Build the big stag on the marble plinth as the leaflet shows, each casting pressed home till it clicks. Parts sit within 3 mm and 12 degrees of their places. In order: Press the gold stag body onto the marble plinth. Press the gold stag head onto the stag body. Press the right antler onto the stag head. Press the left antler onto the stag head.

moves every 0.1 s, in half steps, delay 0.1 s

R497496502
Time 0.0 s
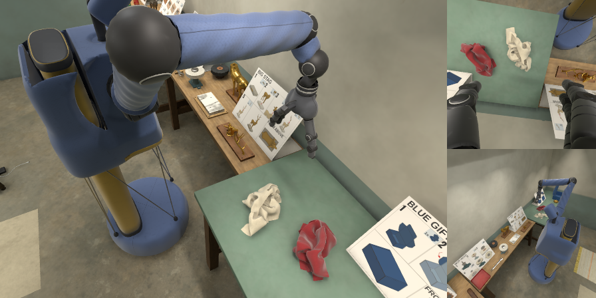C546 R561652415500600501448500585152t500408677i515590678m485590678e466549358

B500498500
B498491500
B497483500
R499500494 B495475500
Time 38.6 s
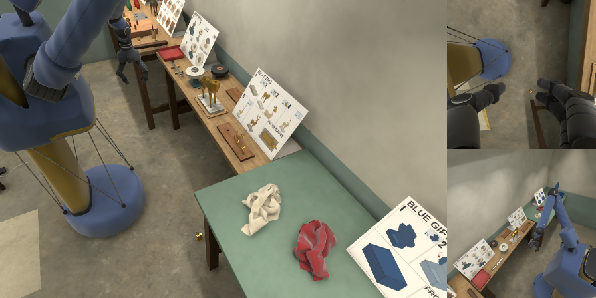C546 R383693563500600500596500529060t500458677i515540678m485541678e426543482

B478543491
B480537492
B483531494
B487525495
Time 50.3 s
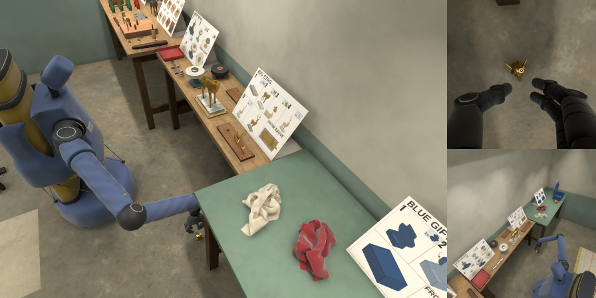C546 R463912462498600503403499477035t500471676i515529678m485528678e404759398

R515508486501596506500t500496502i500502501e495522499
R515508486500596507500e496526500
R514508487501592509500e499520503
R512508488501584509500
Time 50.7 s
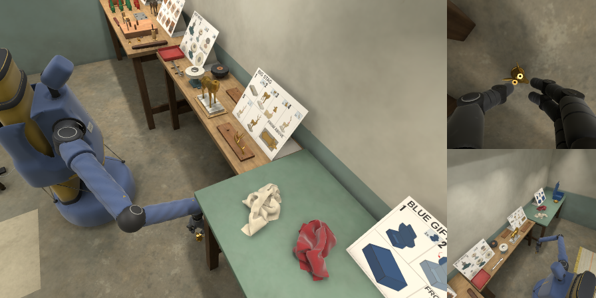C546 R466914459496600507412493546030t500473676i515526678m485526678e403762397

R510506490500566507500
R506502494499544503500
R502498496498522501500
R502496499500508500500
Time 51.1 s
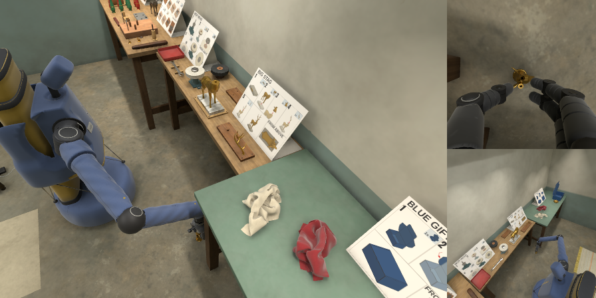C546 R468916457494599509445489582031t500473677i515527678m485526678e402765397

hold
hold
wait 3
R499494498
hold
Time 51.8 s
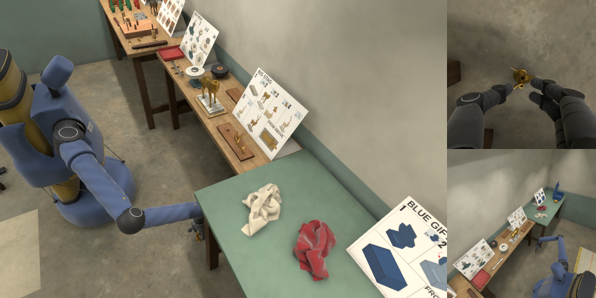C546 R469916457494599510447489584031t500473677i515527678m485526678e402765397

R500496500
hold
hold
R498502501
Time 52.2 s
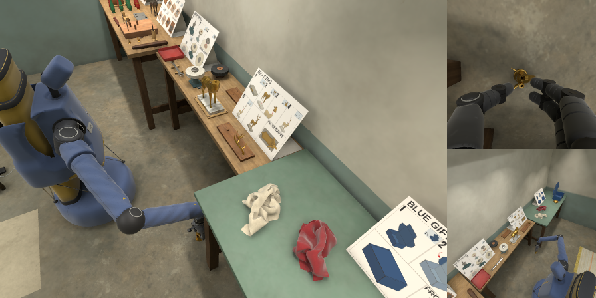C546 R469916457494599510447489584031t500473677i515527678m485526678e402765396

R498508501t500501500
R497518502498502501500t500504499i500497500m500498500
R495528503t500501500i500498500
R493534504t500505498i500496499m500496499
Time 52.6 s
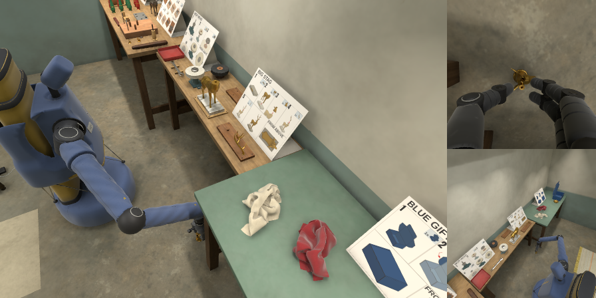C546 R468918457494599509448489585030t500474676i515526678m485526678e403766397

R496532505t500499500i500499500m500499500
R498522504
R498514501i500501501
R500504500
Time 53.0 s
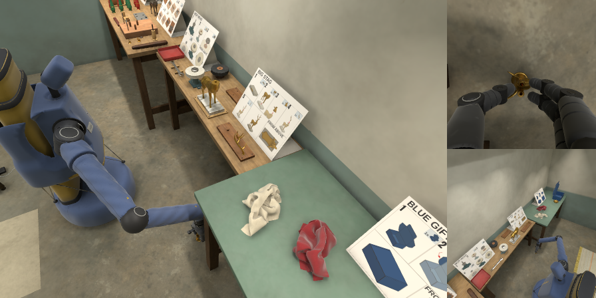C546 R467925458494599509448489585026t500475676i515524678m485524678e404770400

hold
hold
Rt500504501i500494500m500496501
hold
Rt500505500i500494499m500495500
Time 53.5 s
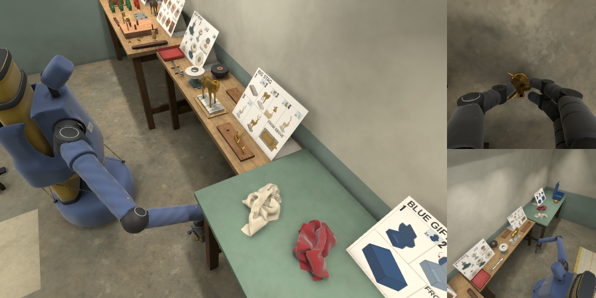C546 R467926458494599509448489585026t500475676i515524679m485524678e404771400

Rt500506500i500494500m500494500
Rt500506500i500494500m500494500
Rt500505500i500495500m500494500
Rt500506500i500494500m500494500
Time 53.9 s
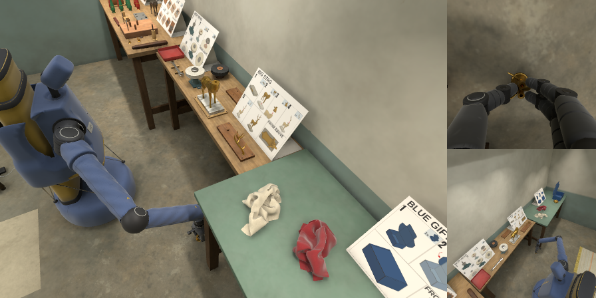C546 R467926458494599509448489585012t500482677i515516678m485517678e404771400

Rt500506500i500499500m500494500
Rt500506498i500495498m500495498
Rt500517491i500485493m500486493
Rt500528484i500476488m500477488
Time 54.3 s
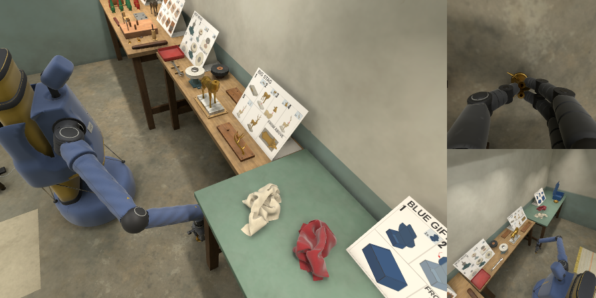C546 R467926458494599509448489585006t500485677i515514679m485514679e404771400

Rt500530482i500475487m500475487
Rt500530483i500474488
Ri500475488m500475488
hold
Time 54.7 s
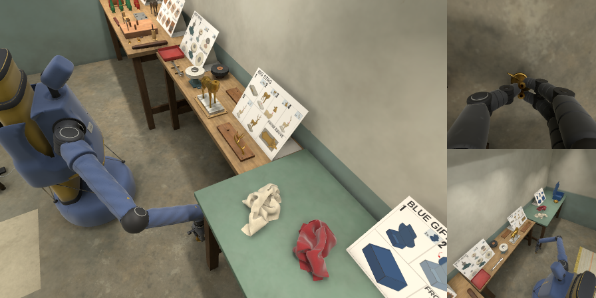C546 R467926458494599509448489585003t500487676i515513678m485513678e404771400

hold
R500492500
R500484500
R500474500
R498464501e500486496
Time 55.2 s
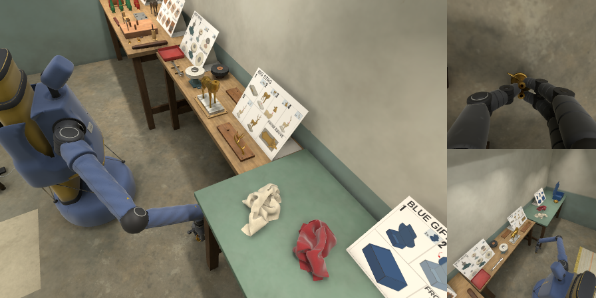C546 R467925458494599509448489585003t500487676i515513678m485513678e404770400

R497454502e498480492
R496448505500498500500
R494448510500496500500
R492448514500494500500
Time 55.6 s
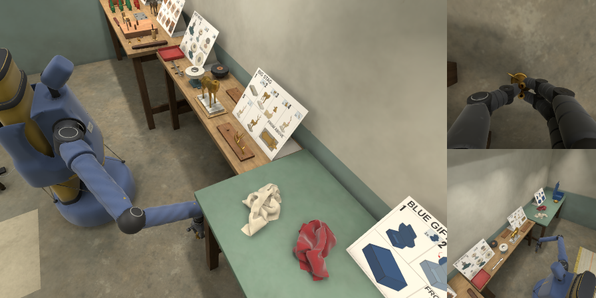C546 R467916458494599509447489584003t500487676i515513678m485513678e402766397

R487446521500490500500
R481444532502484499500
R476444542501480497500
R472442547499476498500
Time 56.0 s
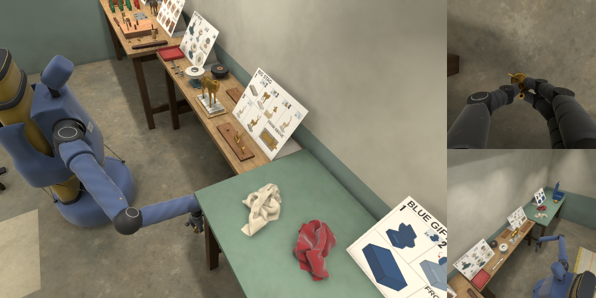C546 R464905464495599509440490579003t500487676i515513678m485513678e400762394

R464440558499472498500e506480503
R460436567501468497500e512480509
R455434575501466497500e513482511
R454434576499464498500e519484517
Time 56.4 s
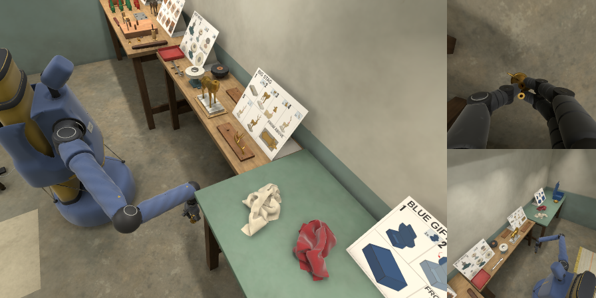C546 R456893476496600507424492565003t500487676i515513678m485513678e400757394

R453432578499462498500
R453430578499462498500
R452430577499462498500
R453430578499462498500
